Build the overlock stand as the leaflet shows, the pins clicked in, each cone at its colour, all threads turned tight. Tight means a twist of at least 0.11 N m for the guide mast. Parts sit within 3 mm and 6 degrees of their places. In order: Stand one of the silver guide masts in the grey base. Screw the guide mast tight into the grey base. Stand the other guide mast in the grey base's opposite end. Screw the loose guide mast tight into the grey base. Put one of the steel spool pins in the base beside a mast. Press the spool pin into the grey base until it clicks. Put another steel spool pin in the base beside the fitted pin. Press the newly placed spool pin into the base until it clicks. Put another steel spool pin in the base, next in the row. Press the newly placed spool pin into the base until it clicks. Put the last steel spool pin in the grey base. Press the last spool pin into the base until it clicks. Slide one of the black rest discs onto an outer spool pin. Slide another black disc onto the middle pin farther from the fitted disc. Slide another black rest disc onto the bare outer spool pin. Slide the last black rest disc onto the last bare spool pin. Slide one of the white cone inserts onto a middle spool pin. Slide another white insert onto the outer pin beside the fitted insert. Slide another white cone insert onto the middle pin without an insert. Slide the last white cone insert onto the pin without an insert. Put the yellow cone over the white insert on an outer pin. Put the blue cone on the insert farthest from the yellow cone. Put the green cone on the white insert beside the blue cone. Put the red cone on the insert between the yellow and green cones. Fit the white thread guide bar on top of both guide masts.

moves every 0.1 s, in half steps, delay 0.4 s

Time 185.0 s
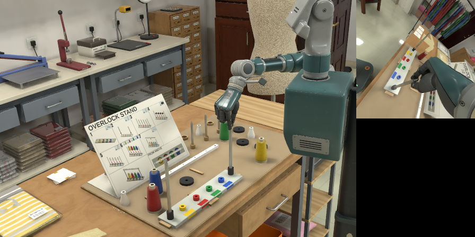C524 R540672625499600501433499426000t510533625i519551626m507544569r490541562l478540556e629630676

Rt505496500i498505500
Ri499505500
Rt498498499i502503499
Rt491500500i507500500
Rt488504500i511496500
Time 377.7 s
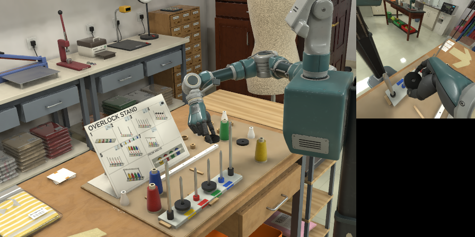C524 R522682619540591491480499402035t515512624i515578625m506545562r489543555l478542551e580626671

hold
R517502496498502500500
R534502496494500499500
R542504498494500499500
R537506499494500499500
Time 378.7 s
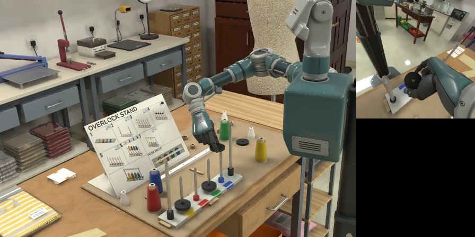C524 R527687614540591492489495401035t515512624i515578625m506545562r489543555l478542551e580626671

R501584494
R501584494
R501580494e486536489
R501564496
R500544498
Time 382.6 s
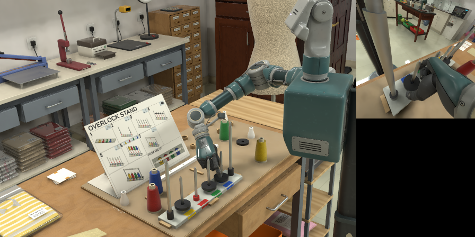C524 R529713615540591491489495401046t515505624i515588626m506544574r490540566l479540559e578639668

R490510602504462499500e452510468
R504506597504460501500e461508472
R517504592504458501500e470504479
R529502587504458501500e482500488
R536500581504458501500e497494497
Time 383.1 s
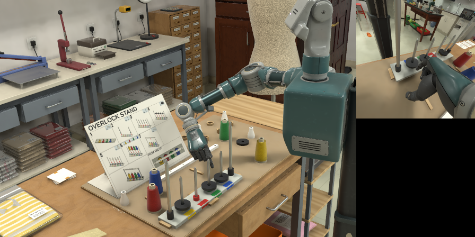C524 R521714638541591497504495400049t515503624i515591626m506544574r490540566l478539560e570639664

R547496573504460501500e512490511
R556496569504460499500e523486518
R563496562502460500500e533482526
R568494559502460500500
R577494557502460500500
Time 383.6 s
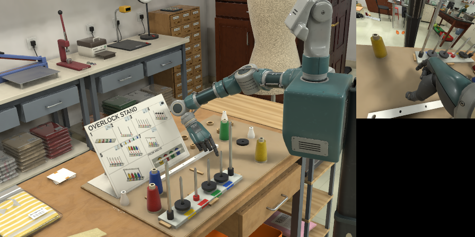C524 R526716663538591514539497408049t515503624i515591626m506544574r490540566l478539560e565639661

R583494557502460500500
R587496558502462500500e571474531
R589498560502464500500e572476527
R573504558502470500500e561484519
R548508550500480500500
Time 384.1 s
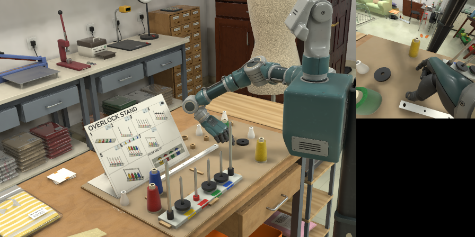C524 R542715681529591528570500429049t515503624i515591626m506544574r490540566l478539560e577634669

R521506534500488500500
hold
hold
R501498496
hold
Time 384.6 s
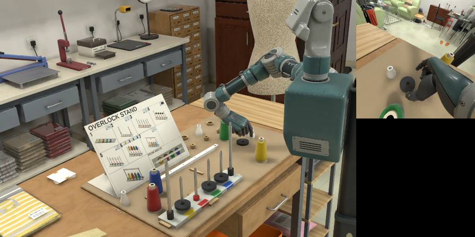C524 R562716697519591536588501452049t515503624i515591626m506544574r490540566l478539560e594629675

R502506499
R502516499
R500528498
R499540498
R500542498
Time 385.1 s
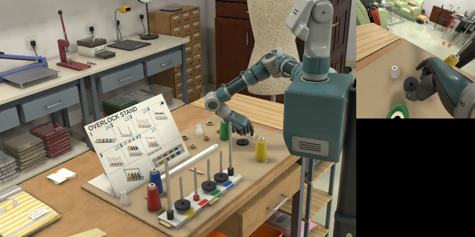C524 R562716700518591537589501454049t515503624i515591626m506544574r490540566l478539560e594629675

R503534497
R501520496
hold
hold
Rt500504500i500497500
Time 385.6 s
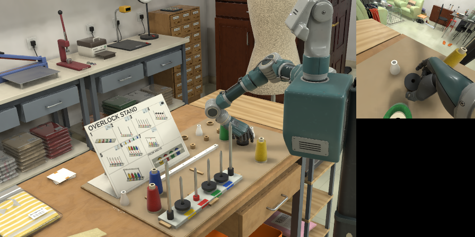C524 R562725700518591537589501454049t515503624i515591626m506544574r490540566l478539560e591634674

Rt500506500i500496500
hold
Rt500505500i500495500
Rt499505500i500495500
Ri500495500
Rt500505500i500495500
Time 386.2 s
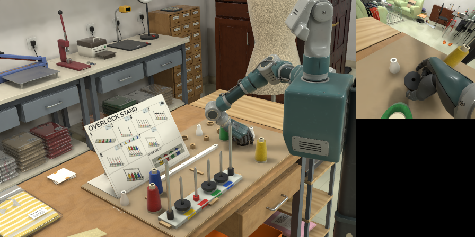C524 R562727700518591537589501454045t516507624i515589625m506544574r490540566l478539560e590635674

Ri500495500
Ri500495500
Rt500504500i500495500
hold
Rt500512499i501488499m500500498r500500497l501501498
Rt501520497i502480497m500500497
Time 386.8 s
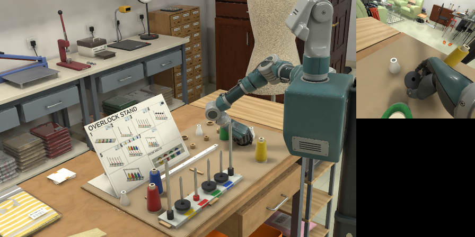C524 R562727700518591537589501454036t516512624i515583625m506544574r490540566l478539560e590635674

Rt501521497i502479497m500500497r500500497l501501497
Rt501523496i502478496m500500497r500500497l501500497
Rm500500497r500500497
Rt501523496m500500497r500500497l500500498
Rm500500497r500500497l500500498
hold
R503496497m500500497r500501497l500501498
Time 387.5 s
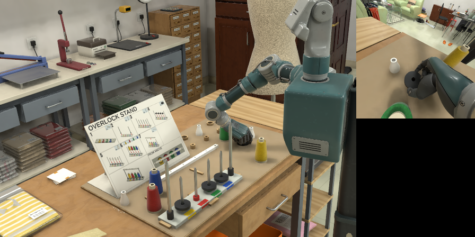C524 R562727700518591537589501454033t516514624i516580625m506544571r490540563l479540557e590635674

R501484496
R496474491500502500500m500500497l500501498
R485474470500508500500e486488499
R470482446500514500500m500501498r500501499l500501499
R454486423500522498500
R447486409500530498500
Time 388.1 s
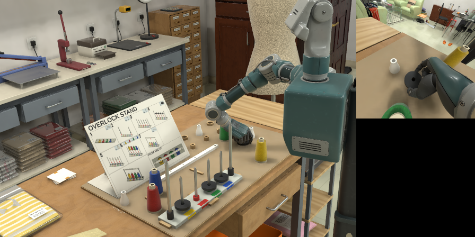C524 R562727700518591537589501454033t515514624i516580625m506544566r490540558l478540553e591635674

R444484405500534500500t502523496r500501499
R446484405500536500500e461506483
R445482409500538500500e459504482
R445480413500538500500e461504483
R446480415500538502500e473504485
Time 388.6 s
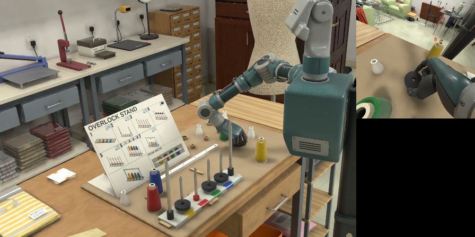C524 R553721685524591533580501440033t515514624i516580625m506545563r490542557l478542551e585634672

R448478418500538502500e475504486
R449476418500538500500e475504486
R449474418500538500500e478504487
R448474418500540500500e482500488
R448472418500540502500e480498489
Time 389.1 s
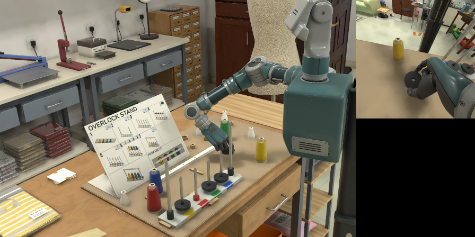C524 R539716661534591524556501417033t515514624i516580625m506545563r490542556l478542551e575635668

R446468415500538502500e480496489
R445464413500536500500e478494487
R445464411500534500500e473494483
R445462413500532502500e473492483
R447460413500528502500e470490480
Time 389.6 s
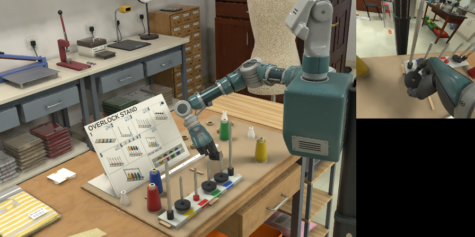C524 R525710639540591510523501403033t515514624i516580625m506545563r490542556l478542551e569635665

R449460412500522500500e467488476
R449458412e457488465
R449456412500504502500e449486457
R451454410e444482450
R459458414
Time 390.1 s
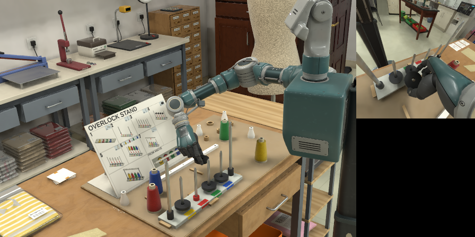C524 R510700616541591498493501400033t515514624i516580625m506545563r490542556l478542551e563632661

R473470430
R489482450500500500500
R498490473t503523496r499501500
hold
hold
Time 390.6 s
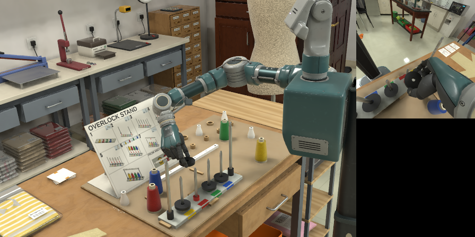C524 R496689593541591495488501401033t515514624i516580625m506545563r490542556l478542551e550628649

hold
hold
R517502496498500500500
R534502496
R540504497498500500500e519496523
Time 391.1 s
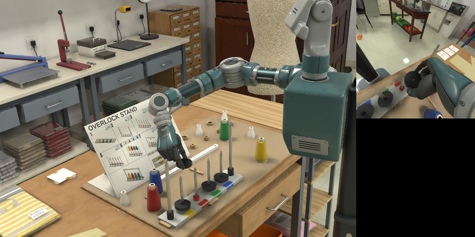C524 R495686586541591495488501401033t516514624i516580625m506545563r489543556l478542551e547627646

R536506496
R526514494
R517522496
R509542496
R503560497
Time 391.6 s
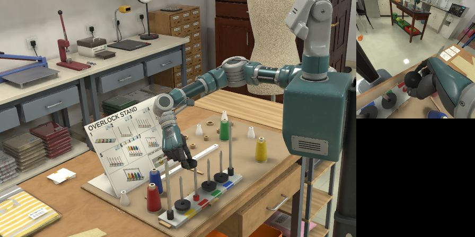C524 R500687586541591494488499401033t516514624i516580625m506545563r489543556l478542551e550627650

R501576496e491542486
R501582496e493542484
R501582496500500502500e492546482
R502580499e496546483
R502564499
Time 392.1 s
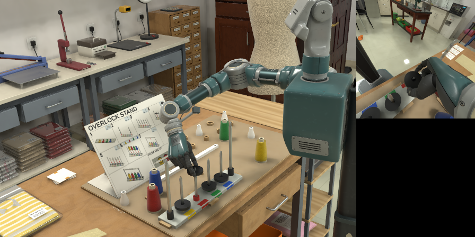C524 R504696586541591494488499401033t516514624i516580625m506545563r489543556l478542551e552632651

R502546499
R501522496
R501506496
hold
hold
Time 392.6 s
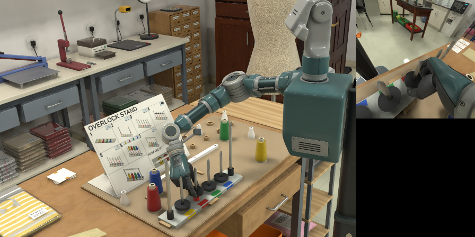C524 R504717586541591493488498401033t516514624i516580625m506545563r489543556l478542551e551643647

Rt500512499i500489499
Rt500499500i500499500
Ri500501500
Rt500499500i500502500
Rt500499500i500502500
Rt500498500i500502500
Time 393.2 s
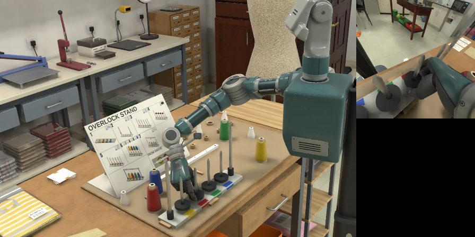C524 R504720586541591494488499401034t517514624i515580625m506545563r489543556l478542551e551645646

Rt499493500i500506500m500499504r500498503l501498502
Ri500505500m500499506r501497504l500499503
Rt499496500m500500506r500498506l501498506
Rt499499500m500500506r500499505
Rm500500506l500500503
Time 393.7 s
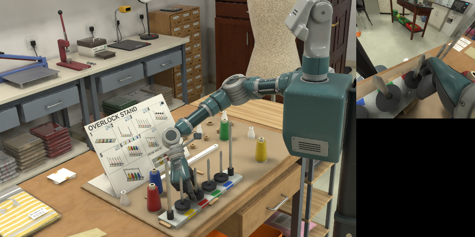C524 R504720586541591494488499401039t517511624i515584625m506545563r489543556l478542551e551645646

Rr500500502l500500502
R500488498r500500502
R500468498r500500502
R498458501l501500501
R492460506500504500500
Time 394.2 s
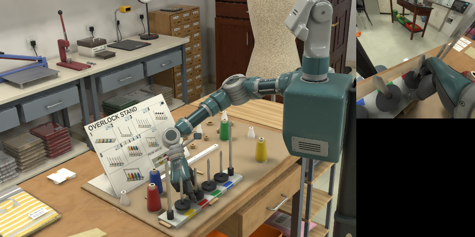C524 R504720585541591494488499401046t515505624i515588625m506544573r490540563l478540558e551645646

R482466524500510500500t500505500i500494500r500500501e505480512
R464470549502518500500t500510500i500488500e507480512
R452472573501526502500t500511500i500487500e512484517
R451472587501532502500t500510500i500494500e521488524
R455470594501536502500t500507500i500495500e527486527
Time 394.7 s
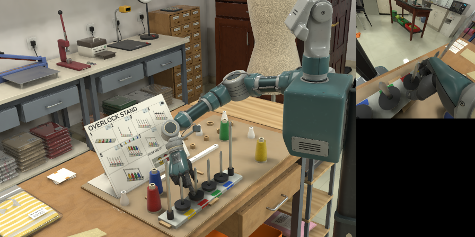C524 R503712587540591493486498401045t515506625i515588625m506544574r490540566l479539559e551641648

R463472594501538504500t500502500e528486529
R470474592501538504500t500498500i499500500e530486528
R477476589503538503500t500505499i500494499r500500499
R484476587503538503500t500502500i500499500r500501500
R488480584503538503500t500507499i501493499r500500499
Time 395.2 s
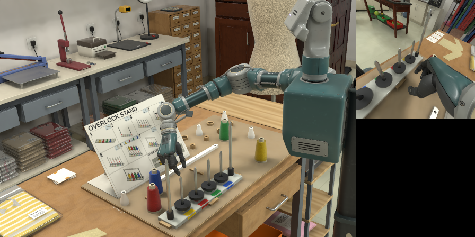C524 R492705606536592484463499407026t515519625i515576625m506544574r490540566l479539559e556637654

R495480583501538502500t500499500i500502500r500500501
R499482582503538503500e539484528
R505482581503538503500e539482528
R508482580504538501500
R514484581504540501500
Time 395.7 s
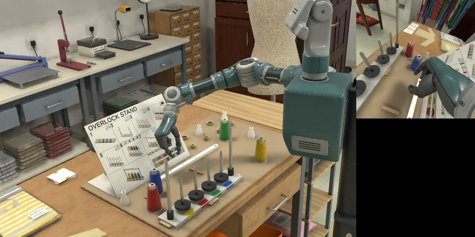C524 R485698632525593474430499428018t515523624i516570625m506544574r490540566l479539559e565633662

R516486578504540501500r500500499
R520486579504538501500e549486520
R523488577504538501500e547484517
R527488576504538501500e545484517
R531490577504538501500e546486515
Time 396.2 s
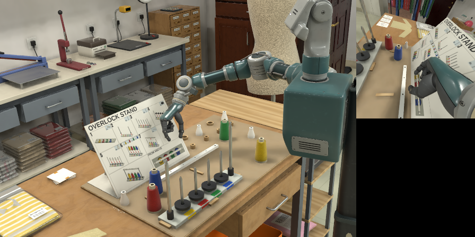C524 R487694654513594469409499458022t515521624i515573625m506544574r490540567l479539559e578629670

R535492578504538501500
R539494577504538501500
R544496576504538499500
R547496579504538499500
R551500580502538499500
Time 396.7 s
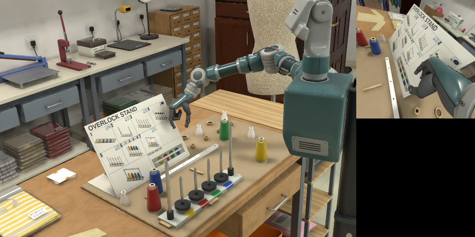C524 R493691676501595469400499492023t515521624i515573625m506544574r490540566l479539559e591625675

R554504585502538499500
R557510588504538499500
R560518586504536499500
R554526583502532499500
R545536579502526499500
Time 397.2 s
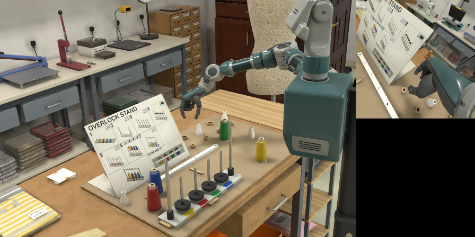C524 R505691698491596473404499527023t515521624i515573625m506544574r490540566l479539559e605622677

R525544568502516499500e469514499
R504552552502508499500e450530496
R483548537e440544492
R475548519e439548488
R476530507
